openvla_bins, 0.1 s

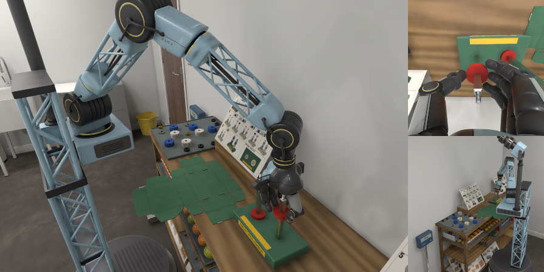R 242 225 789, 13 86 49, -35 -42 83, 46, tips 0 -33 176, 30 28 177, 0 37 178, -30 27 177. Base. Camera 740, -5 -89 -45

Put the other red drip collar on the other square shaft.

128 135 131 132 134 116 52 128 129 127 128 128 128 128 128 128 128 128 128 128 128 128
